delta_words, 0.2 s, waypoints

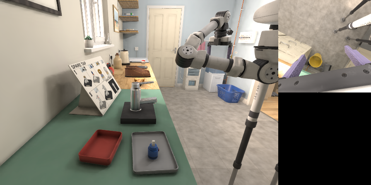R 504 100 964, 13 99 11, 63 0 -78, 110. Camera 383, 0 34 94, 100 -1 0

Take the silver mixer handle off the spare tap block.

R left 38 down 4 near 19 tipaway 1 ccw 10 tipright 1 close 40
